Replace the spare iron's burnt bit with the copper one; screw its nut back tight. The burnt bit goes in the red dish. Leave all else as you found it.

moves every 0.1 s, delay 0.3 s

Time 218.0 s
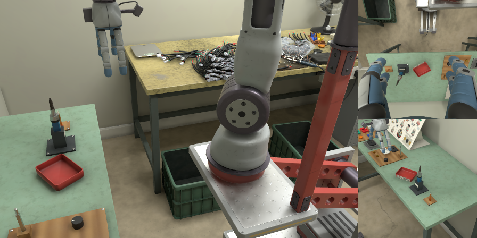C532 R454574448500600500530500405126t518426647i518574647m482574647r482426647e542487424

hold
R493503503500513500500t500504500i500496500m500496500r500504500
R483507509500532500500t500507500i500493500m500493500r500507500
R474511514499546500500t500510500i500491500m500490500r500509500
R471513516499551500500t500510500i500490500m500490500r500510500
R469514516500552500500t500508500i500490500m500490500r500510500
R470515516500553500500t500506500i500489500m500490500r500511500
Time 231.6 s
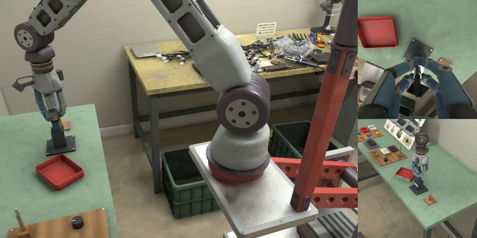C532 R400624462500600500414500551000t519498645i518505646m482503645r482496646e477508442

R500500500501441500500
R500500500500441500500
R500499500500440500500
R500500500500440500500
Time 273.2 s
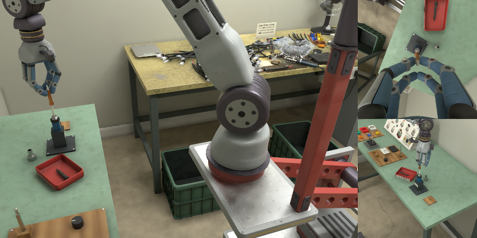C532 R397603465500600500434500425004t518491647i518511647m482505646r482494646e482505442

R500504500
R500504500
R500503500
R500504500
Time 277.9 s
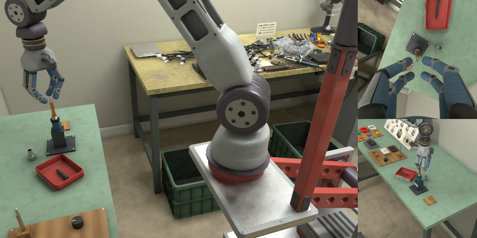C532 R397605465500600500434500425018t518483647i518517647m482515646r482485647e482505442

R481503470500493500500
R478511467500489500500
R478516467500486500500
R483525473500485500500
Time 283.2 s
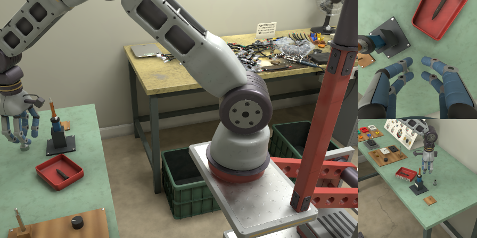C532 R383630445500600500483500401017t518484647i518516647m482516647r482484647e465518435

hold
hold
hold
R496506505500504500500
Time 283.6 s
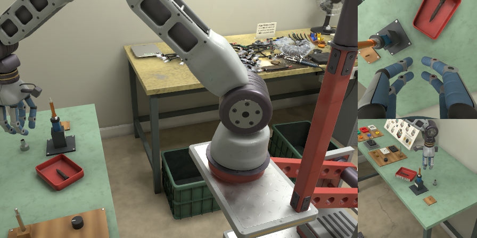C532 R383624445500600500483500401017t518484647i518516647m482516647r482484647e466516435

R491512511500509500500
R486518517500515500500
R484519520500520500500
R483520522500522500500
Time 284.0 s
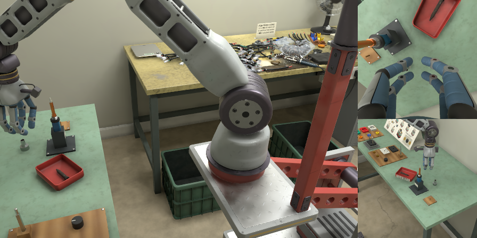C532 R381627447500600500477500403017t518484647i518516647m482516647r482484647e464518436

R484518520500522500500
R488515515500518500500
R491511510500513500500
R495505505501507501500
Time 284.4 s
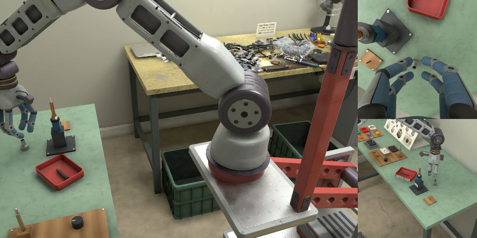C532 R375634455500600500450500413017t518484647i518516647m482516647r482484647e457527441

hold
hold
hold
R500507499
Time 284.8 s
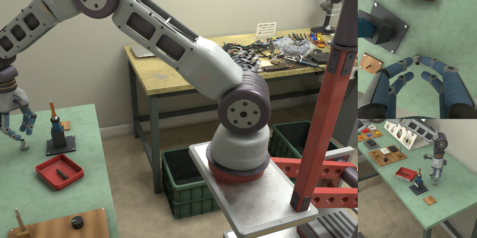C532 R372637458500600500440500420017t518484647i518516647m482516647r482484647e455530442

R500514499
R500519499
R500518500t500502500i500498500m500498500r500502500
R500518500t500505500i500495500m500494500r500505500
R500516500t500505500i500495500r500505500
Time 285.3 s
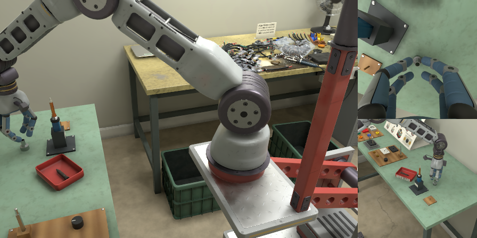C532 R372641458500600500440500420017t518484647i518516647m482516647r482484647e454532442

R500514500t500505500i500494500m500494500r500506500
R500512500t500505500i500494500m500494500r500506500
R500507500t500505500i500494500m500494500r500506500
Rt500505500i500495500r500505500
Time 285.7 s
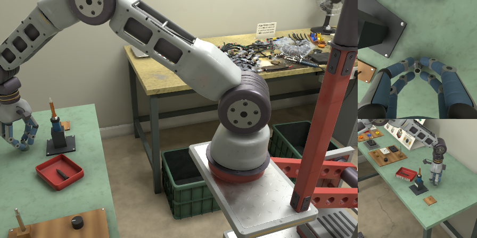C532 R372648457500600500440500420008t518488647i518512647m482511647r482488647e452535443

Rt500503498i500495497m500494497r500505497
Rt500511495i500484492m500484492r500516492
Rt500516492i500477487m500476487r500523487
Rt500517492i500476487m500475487r500524487
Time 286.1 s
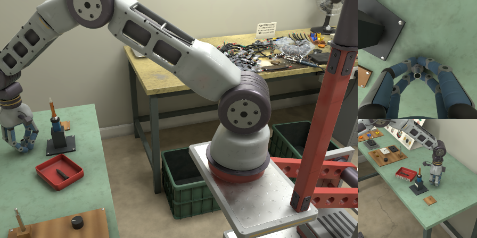C532 R372650457500600500440500420000t518493647i518507648m482507648r482493648e451536443

R500498500500499500500m500476487
R500489500500496500500
R500476500500493500500
R499462500500487500500
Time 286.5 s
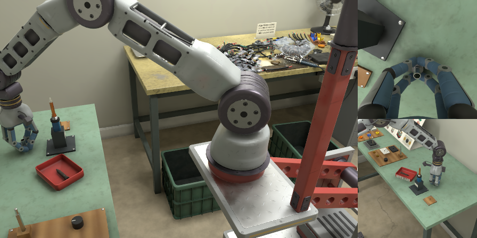C532 R372650457500600500440500420000t519495646i518505646m482505647r482495646e451536443

R500453500500481500500
R500448500500475500500
R500447500500470499500
R499448500500466499500
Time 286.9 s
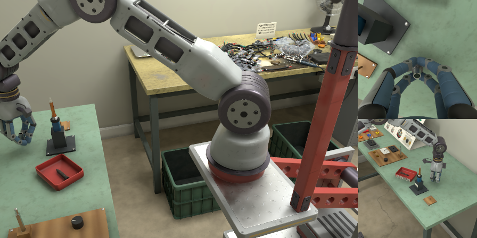C532 R372639457500600500452500413000t519495646i518505646m482505647r482495646e455530442

R500449500500463500500
R502454500500462500500
R505461500500461500500
R512469502500461500500
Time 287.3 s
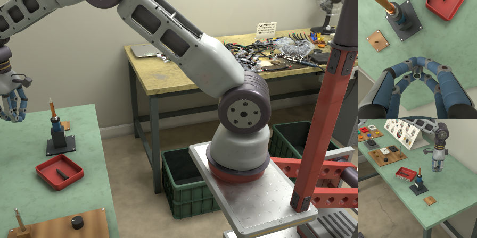C532 R372618457500600500493500400000t519495646i518505646m482505647r482495646e461522441

R521476504500461500500
R531486505500464500500
R537494506500467500500
R540498507500471500500
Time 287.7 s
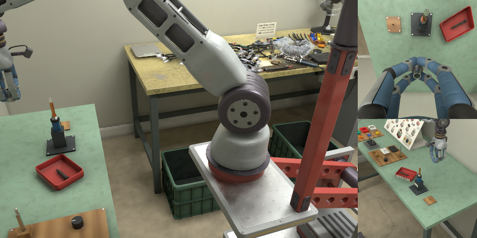C532 R376602458500600500546500411000t519495646i518505646m482505647r482495646e468516440

R540500506500475499500
R534501505500481499500
R526502504500487500500
R515506503500493500500
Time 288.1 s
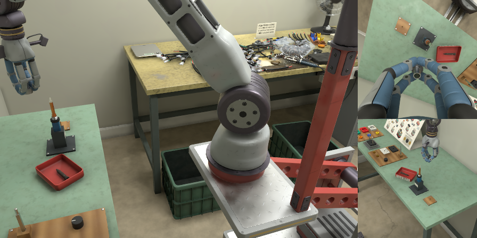C532 R391600461500600500580500440000t519495646i518505646m482505647r482495646e480506440

R508509501
R503508500
hold
hold
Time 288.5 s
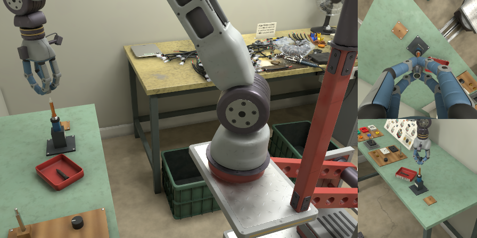C532 R400601462500600500589500454000t519495646i518505646m482505647r482495646e485503440

hold
R499506501
R499513501
R500519501
R501520500
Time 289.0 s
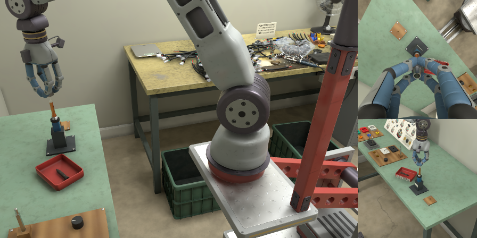C532 R401603462500600500589500454000t519495646i518505646m482505647r482495646e485503440

R500521500
R500520500
R500520500
R501520500
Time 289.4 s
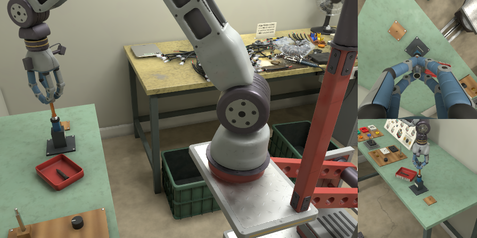C532 R401611462500600500589499454000t519495646i518505646m482505647r482495646e482505441

R500517500
R500513500
R500511500
R500510500
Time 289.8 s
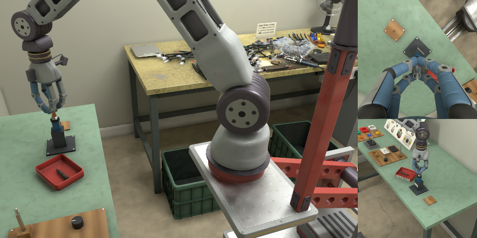C532 R401619462500600500589499454000t519495646i518505646m482505647r482495646e479507442

hold
R500502500
hold
hold
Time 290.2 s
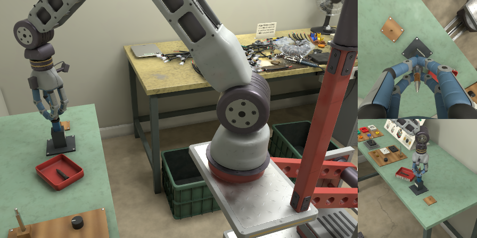C532 R400623462500600500589500454000t519495646i518505646m482505646r482495646e477508442

R500501500500523500500
R500501500500546500500
R500501500500559500500
R500500500500559500500
R500501500500559499500
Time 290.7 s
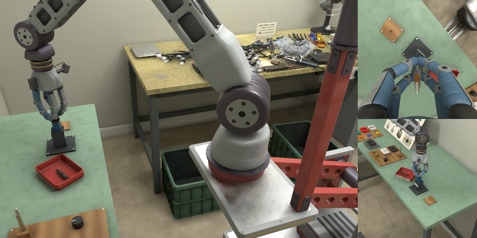C532 R400623462500600500578500437000t519496646i518503645m482503646r482497645e477508442

R500501500500559499500i500480489
R500501500500560500500
R500500500500560500500
R500500500499560500500
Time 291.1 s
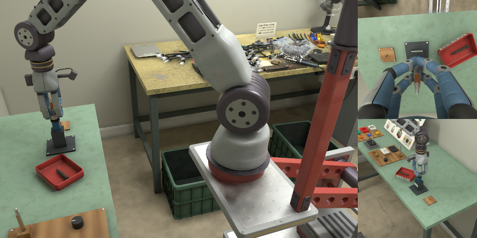C532 R400623462500600500506500400000t519496646i518502645m482504647r482497645e477508442

R500501500499559500500
R500501500500559500500
R500501500500559499500
R500500500500560500500
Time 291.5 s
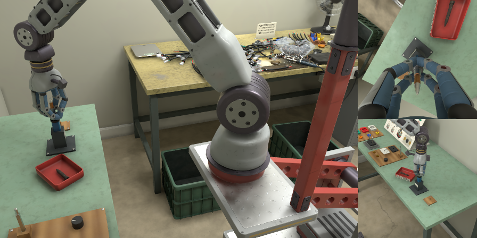C532 R400623462500600500430500429000t519496646i518502645m482504647r482498645e477508442

R500501500500560500500
R500501500500559500500
R500501500499559500500
R500500500500559500500m500476486
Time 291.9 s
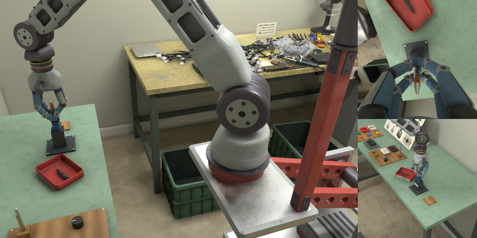C532 R400623462500600500400500504000t519496646i518502645m482504647r482498645e477508442

R500501501500560500500
R500501500500559500500
R500501500500559500500
R500501500500559500500
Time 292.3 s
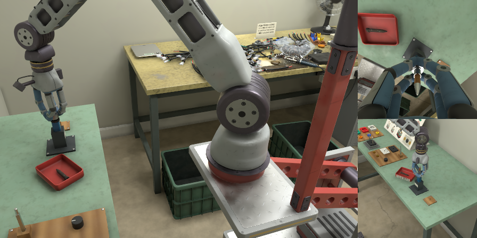C532 R400623462500600500436500577000t519495646i518502645m482505647r482498645e477508442

R500501500499560500500
R500501500499560500500
R500501501500559500500r500519490
R500501501500559499500
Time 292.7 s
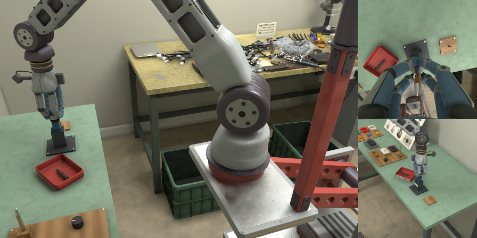C532 R400623462500600500514500599000t519495646i518502645m482506648r482499644e477508442

R500501500500559499500r500519490
R500501500500560500500t500509494i500488493m500482489r500512493
R500501500500556500500t500499498i500502499m500496495r500498499
R500501500500536500500t500492500i500512502m500506498r500488502
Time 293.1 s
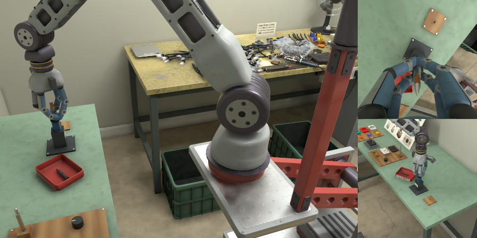C532 R400624462500600500583500556000t519495646i518502645m482507648r482498645e477508442

R500500500500515500500t500491501i500513502m500507499r500487503
Ri500513502r500488503
Rr500492501
R500500500500496500500i500503500m500501500r500498500
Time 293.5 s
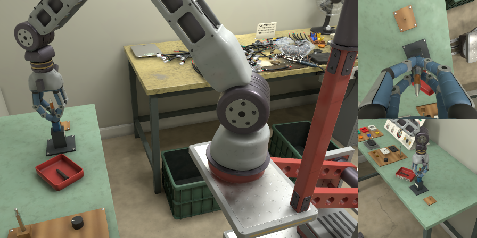C532 R400624462500600500600500496001t519490646i518507645m482510646r482493645e477508442

R500500500500476500500i500500501
R500500500500455500500i500499500
R500500500500443500500i500499500
R500500500500441500500
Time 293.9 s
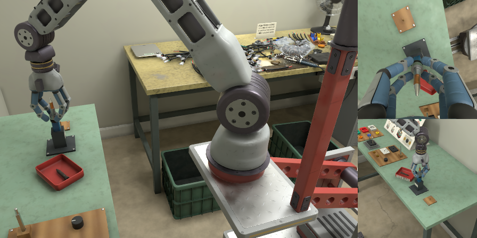C532 R400624462500600500600500500015t519485647i518516646m482515647r482484647e477508442

R500500500500441500500
R500500500500441500500
R500500500500441501500
R500500500500441501500
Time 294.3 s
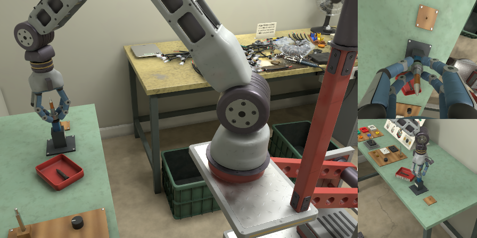C532 R400624462500600500571500571015t519485647i518515647m482515647r482485646e477508442

R500499500500441500500
R500500500500441500500
R500500500500440500500
R500500501500440501500
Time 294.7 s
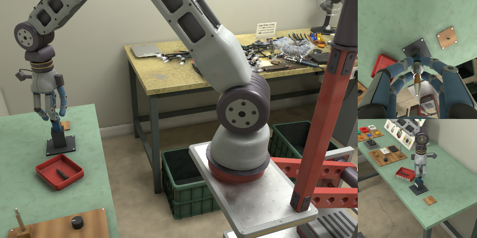C532 R400624462500600500495500600015t519485647i518515647m482515647r482485646e477508442

R500500500500441501500
R500500500500441500500
R500500500501441500500
R500500500500441500500
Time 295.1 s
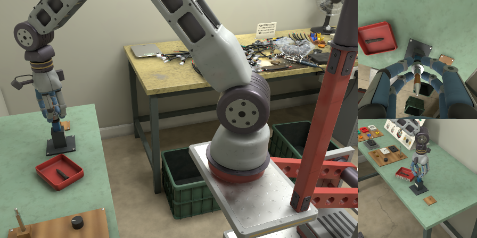C532 R400624462500600500422500563015t519485647i518515647m482515647r482485646e477508442

R500500500500441500500
R500500500500441500500
R500499500500441500500
R500500500500441500500
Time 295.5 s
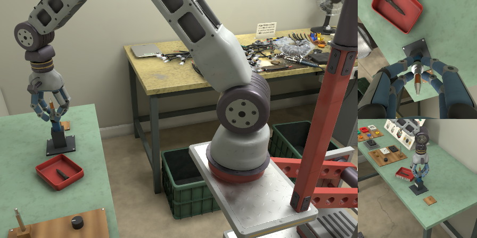C532 R400624462500600500401500485015t519485647i518515647m482515647r482485646e477508442

R500500500500440500500
R500500500500440500500
R500500500500441501500
R500500500500441501500t500502500i500498500m500498500r500501500
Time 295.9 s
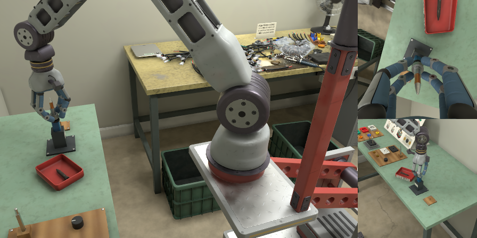C532 R400624462500600500444500417015t519485647i518515647m482515647r482485646e477508442

R500500500500441500500t500506500i500495500m500495500r500505500
R500500500501441500500
R500500500501441500500t500506500i500495500m500495500r500505500
R500499500500444500500t500506500i500495500m500495500r500505500
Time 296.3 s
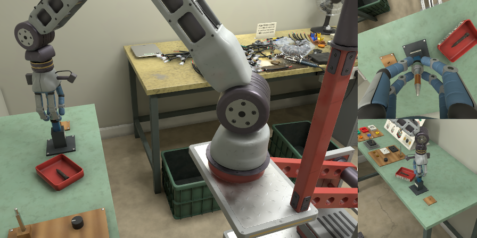C532 R400623462500600500525500403012t519486647i518514647m482514647r482485646e477508442

R500500500500464500500i500495500m500495500r500505500
R500500500500485500500i500495500m500495500r500505500
Rt499504498i500496498m500496498r500504498
Rt499509496i500488495m500489495r500511495
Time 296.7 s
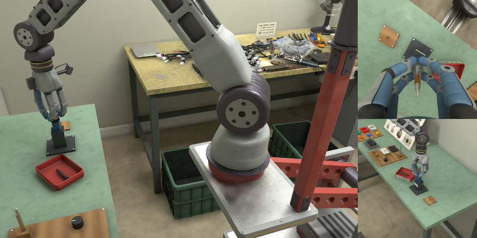C532 R400623462500600500586500449000t519494647i518509647m482508647r482491647e477508442

R500500500500504500500t500513493i500483491m500483491r500517491
R500500500500524500500i500484492
R500500500500545500500t500510495r500514493
R500500500500557500500
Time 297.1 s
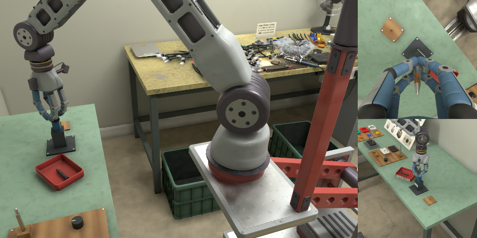C532 R400623462500600500589500454000t518496646i518506646m482504646r482494646e477508442

R500500500500559500500t499511494i500483491m500485492r500515492
R501500500500559500500t499514493i500481490m500482491r500518491
R501500500500559500500t500516492i500479488m500479489r500520489
R500500500500559500500i500479488m500479488r500520489
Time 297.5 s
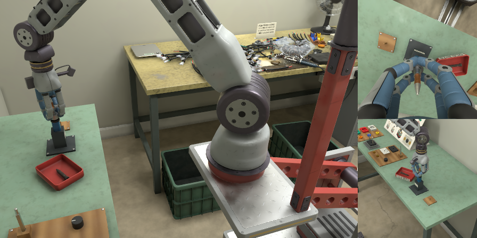C532 R400623462500600500546500411000t519496646i518506646m482505646r482495646e477508442

R500500500499559500500
R500500500499559500500
R500500500500560500500t499516491
R500500500500560500500
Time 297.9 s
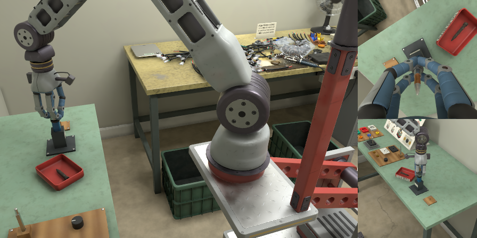C532 R400624462500600500465500406000t519496646i518506646m482505646r482495646e477508442

R500500500500559500500
R500500500500559500500
R500500500500559500500
R500500500499560500500
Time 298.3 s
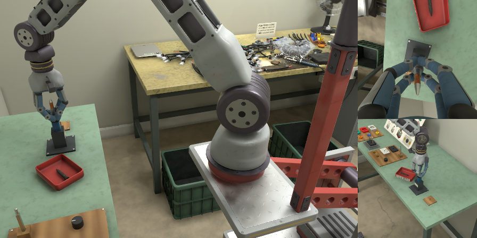C532 R400624462500600500407500463000t519496647i518506646m482505646r482495646e477508442

R500500500499560500500
R500500501500559500500
R500500501500559499500
R500500500500559500500
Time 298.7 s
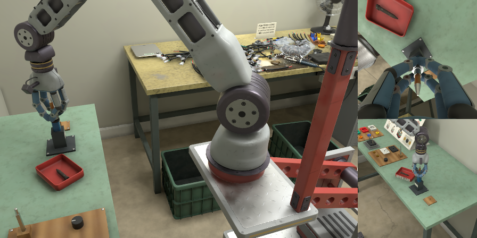C532 R400624462500600500410500545000t519496647i518506646m482505646r482495646e477508442

R500500500500559500500
R500500500500559500500
R500500501500560500500
R500500500500560500500
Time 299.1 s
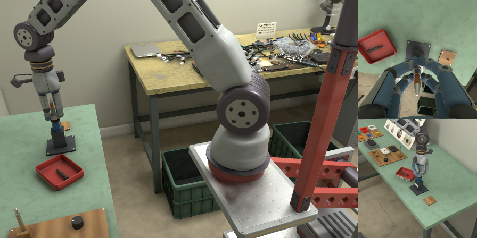C532 R400624462500600500472500596000t519496647i518506646m482505646r482495646e477508442

R500500500500559500500
R500500500500559500500
R500500500500559500500
R500500500499559500500t500510494i500485492m500486492r500513493
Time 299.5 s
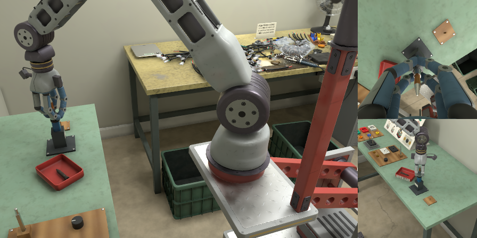C532 R400624462500600500553500585000t519496647i518506646m482505646r482495646e477508442

R500500500499556500500t500498498i500498498m500500498r500500498
R500500501500537499500t500490500i500508501m500509501r500491501
Ri500510501m500510501r500490501
Rt499492501i500511502m500511502r500489502
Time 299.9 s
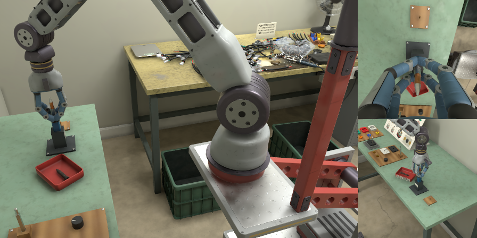C532 R400624462500600500598500518000t519496646i518505646m482504645r482496645e477508442

R501500500500500500500m500506501
R501500499500496500500t500499500i500502500m500502500r500498500
R500500499500477500500m500499500
R500500499500456500500m500499500r500501500
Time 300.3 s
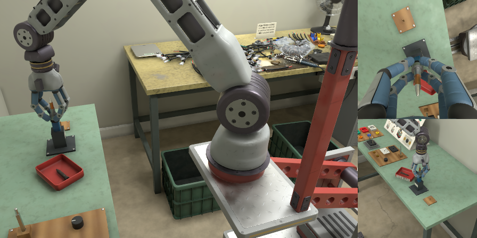C532 R400624462500600500600500496013t518485646i518514647m482515647r482485646e477508442

R500500500500444501500
R500500500500441501500
R500500500500440500500
R500500500500440500500
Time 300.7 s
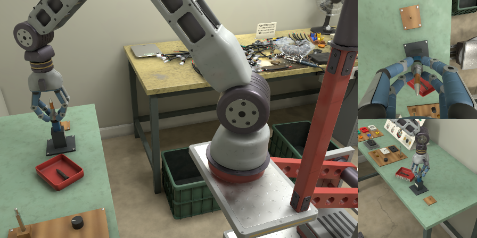C532 R400624462500600500593500536015t519485647i518515646m482515647r482485646e477508442

R500500500500441500500
R500500500500441500500
R500500500500441500500
R500500500500441500500
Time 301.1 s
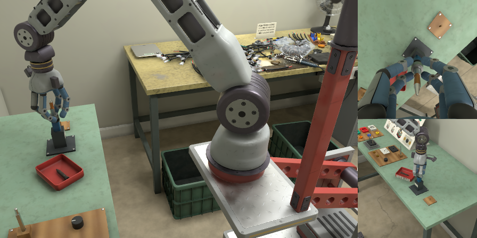C532 R400624462500600500536500593015t519485647i518515646m482515647r482485646e477508442

R500500500500441501500
R500500500500441501500
R500500500500441500500
R500500500500441500500
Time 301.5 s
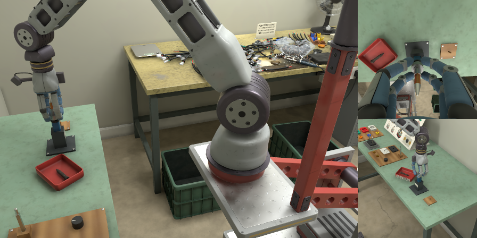C532 R400624462500600500455500589015t519485647i518515646m482515647r482485646e477508442

R500500500500441500500
R500500501500441500500
R500501500500441500500
R500500500500441500500
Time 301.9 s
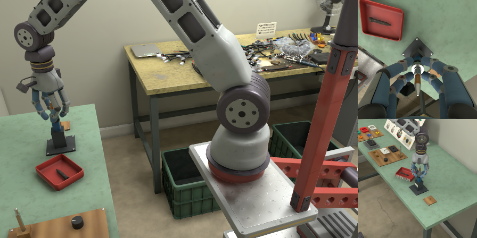C532 R400624462500600500404500527015t519485647i518515646m482515647r482485646e477508442

R500500500500441501500
R500500500500440501500
R500500500501440500500
R500500500501441500500
